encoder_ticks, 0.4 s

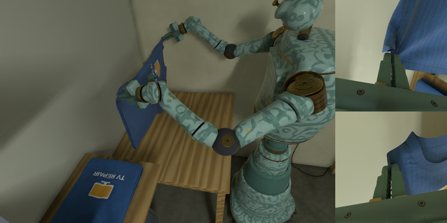R joints 59 25 -3 74 59 -76 100, 709 -367 537, 91 17 -37, -37 -3 -93, 4. L joints 70 37 -43 78 65 -56 -56, 715 264 544, 90 -26 -35, -37 0 -93, 4. Torso joints 497. Base. Camera 285 889 1042, 27 -72 -64, -96 -25 -12
2715,2331,2009,2889,2717,1186,3190,4,2843,2471,1556,2933,2789,1406,1409,4,497,0,0,2048

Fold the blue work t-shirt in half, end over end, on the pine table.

2814,2295,1985,2701,2682,1296,3082,5,2897,2398,1548,2771,2799,1467,1298,5,497,0,0,2048
